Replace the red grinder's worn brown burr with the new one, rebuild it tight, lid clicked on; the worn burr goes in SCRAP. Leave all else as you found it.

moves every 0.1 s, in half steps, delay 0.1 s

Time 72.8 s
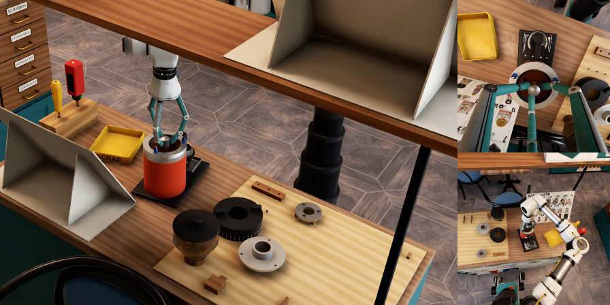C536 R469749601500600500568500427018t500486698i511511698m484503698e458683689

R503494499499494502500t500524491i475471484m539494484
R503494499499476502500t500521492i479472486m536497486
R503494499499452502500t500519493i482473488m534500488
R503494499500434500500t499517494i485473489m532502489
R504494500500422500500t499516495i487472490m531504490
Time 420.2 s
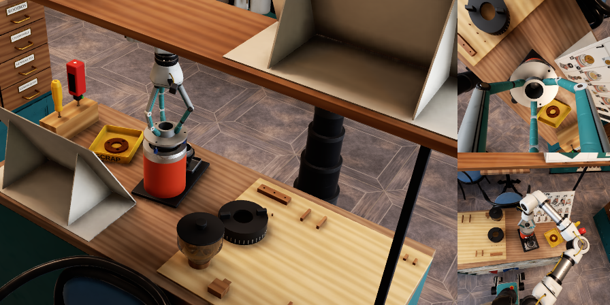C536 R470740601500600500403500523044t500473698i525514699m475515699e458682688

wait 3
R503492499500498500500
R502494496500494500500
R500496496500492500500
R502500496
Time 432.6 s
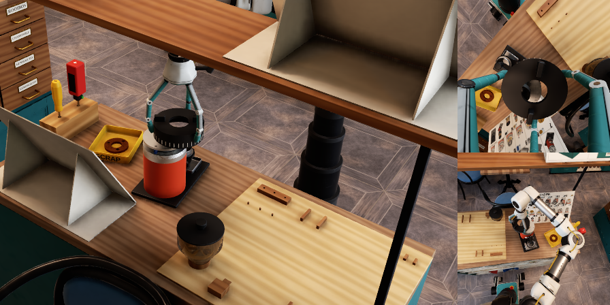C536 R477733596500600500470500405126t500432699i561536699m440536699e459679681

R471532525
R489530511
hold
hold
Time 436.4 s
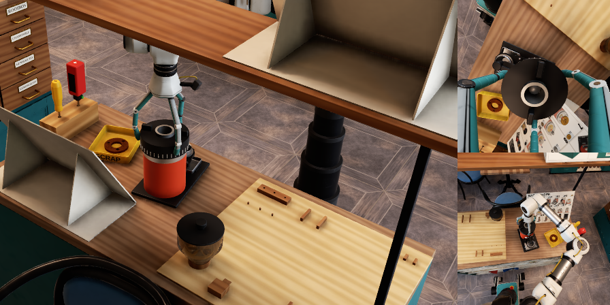C536 R470748601500600499443499418127t500432699i561536699m440536699e458684689

R502506501500650500500t500534499i455472496m543473496
R502506501500654500500
R502506501500654500500
R501506503500654500500t500535499i455474496
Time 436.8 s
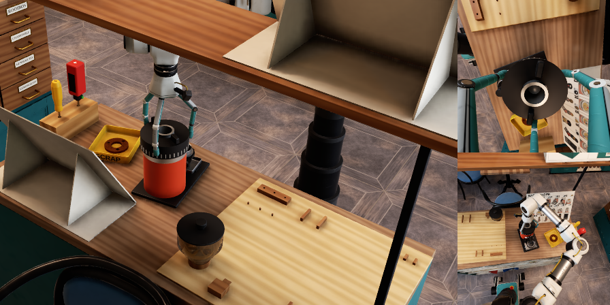C536 R470748601500600500400500492126t500432699i561536699m440536699e458685689

R501506503500654500500
R501506503500654500500
R501506503500656500500e500506504
R500506504500656500500t500534499i456475496m541473496
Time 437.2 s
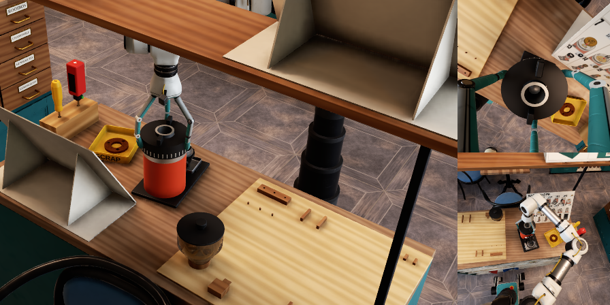C536 R470748601500600500426500567126t500432699i561536699m441536699e458686688

R500506504500656500500
R500506504500654500500
R502506505500654500500
R502506505500654500500m541475497e500504506
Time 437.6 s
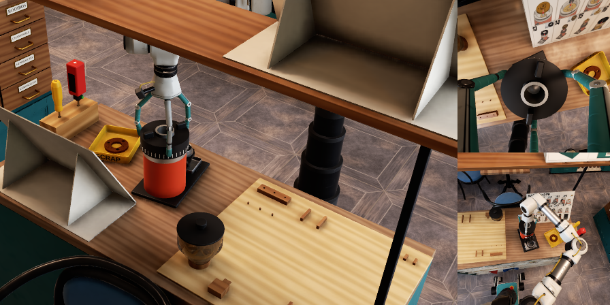C536 R470748601500600500499500600126t500431698i561536699m440535699e458686688

R502506505500656500500
R502506505500656500500
R502506505500656500500
R504506506500654500500
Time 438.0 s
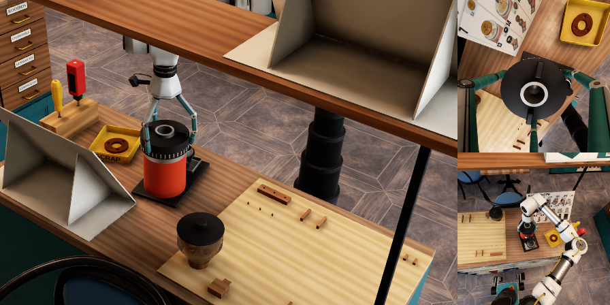C536 R470748601500600500572500569126t500431698i560536699m440535699e458686688

R504506506500654500500t501534500i458476497
R504506506500654500500
R505506504500656500500e500504506
R505506504500656500500t501536499i457475496m543475496
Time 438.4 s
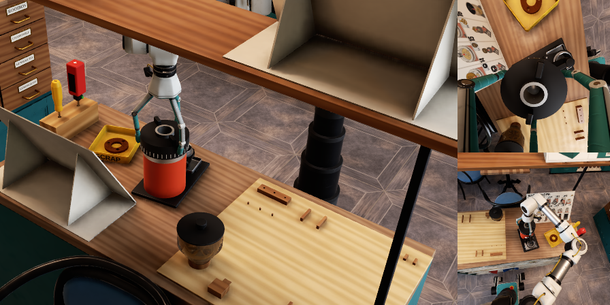C536 R469748601500600500600500494127t500431699i560536699m440535699e458688688

R505506504500656500500
R505506504500654500500
R505506504500648500500
R505506504500614500500
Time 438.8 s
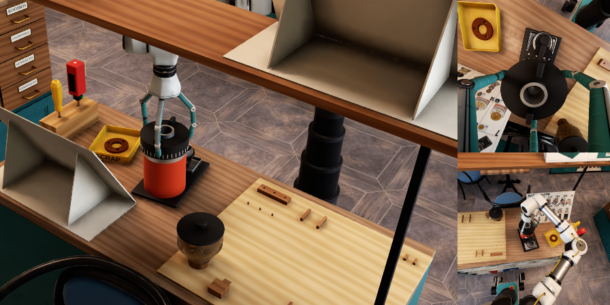C536 R469748601500600500571500430126t500431699i560536699m439535699e458688689

R506504502500574500500t501535499m543476497
Rt501534499i459474497m542476497
hold
Rt501533499i460475497m541476497
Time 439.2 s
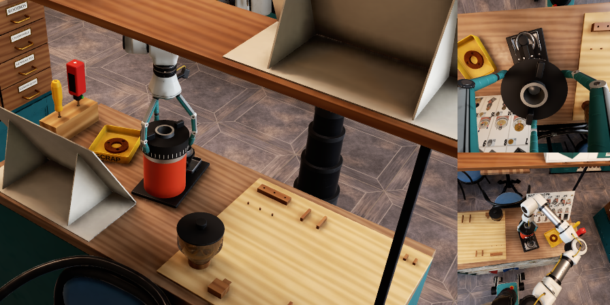C536 R469748601500600500537500407127t500432698i560536699m439536699e458688688

hold
hold
R504496502t501532500i461475498m540477498
hold
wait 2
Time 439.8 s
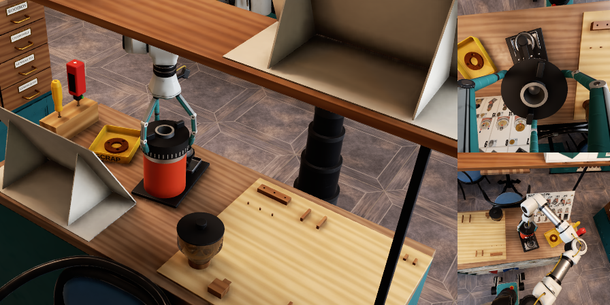C536 R469748601500600500536500407127t500432699i560536699m440536699e458688688

R504496502
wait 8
R504502502500498500500t500518501i478486501m522487501
R506506502t500502500i498499500m502499500
R506508502502496501500t500499500i501500500m499500500
R504506502502492501500t500499500i501500500m499501500
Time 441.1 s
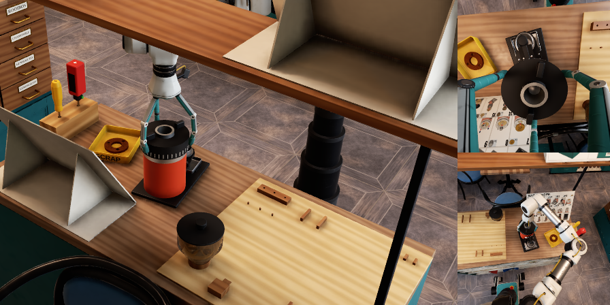C536 R469748601500600499537499407130t500431698i561538699m438537699e458689689

R504504500502474501500t500498500i502500500m500501500
R504500500500452500500t500498500i502501500m500501500
R504498500500418500500t500494500i504501500m497502500
R504496502500390500500t500496501i503500501m497501501
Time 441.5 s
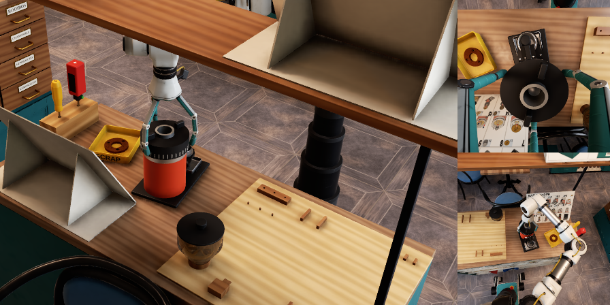C536 R470749601500600500551500414134t500428698i563538699m436538699e458689688

R502496501500372500500t500498501i500499501m499500501
R502496501500362500500m502498500
R502496501500360500500t500501500i499499500
R502496501500358500500m501499500
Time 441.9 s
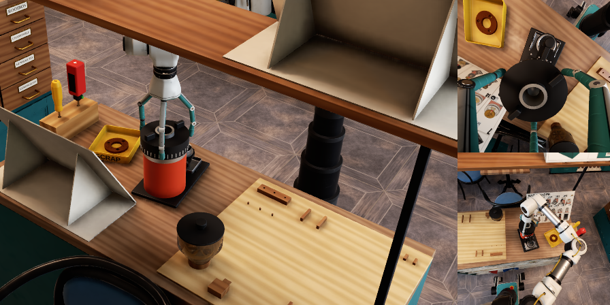C536 R470749601500600500593500464138t500425699i565538700m435538699e458688688

R503496499500358500500
R504496500500356500500
R504496500500356500500e498490504
R504496500499356502500
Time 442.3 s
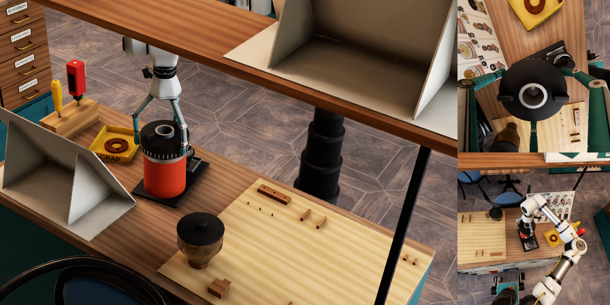C536 R470749601500600500596500530137t500425699i565537700m435537700e458688688

R502496501499358502500
R502496501500358500500
R502496501500358500500
R503496499500356500500
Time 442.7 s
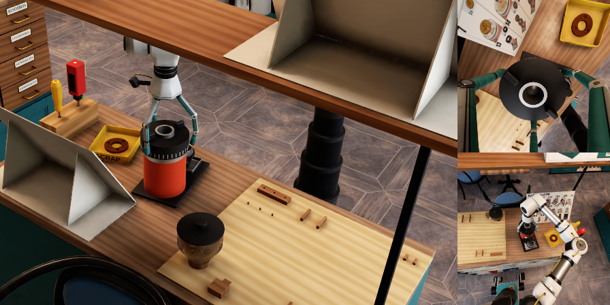C536 R470749601500600500539500592137t500425699i565537700m435537700e458686688

R504496500500356500500
R504496500500356500500
R504496502500358500500
R504496502500358500500
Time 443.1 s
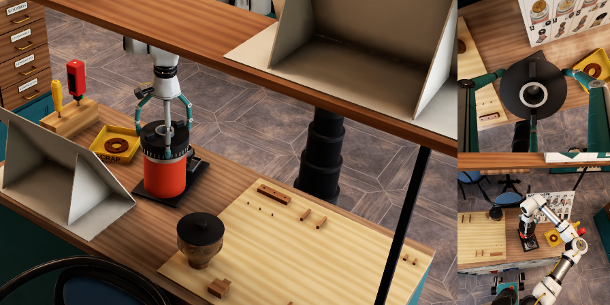C536 R470748601500600500473500596137t500425699i565537700m435537700e458686688

R502496501500358500500
R503496499500358500500e499492502
R503496499500356500500
R504496500500356500500
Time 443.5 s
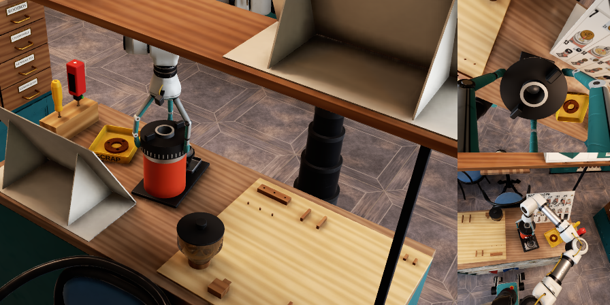C536 R470748601500600500414500551137t500425699i565537700m435537700e458686689

R504498502500356500500
R504498502500364500500
R502498501500400500500
hold
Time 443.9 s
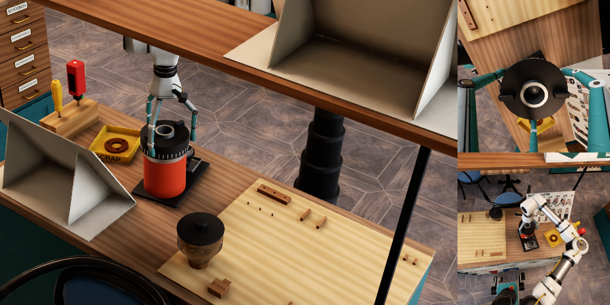C536 R470748601500600500405500469137t500425699i565537700m435537700e458685689

hold
hold
hold
hold
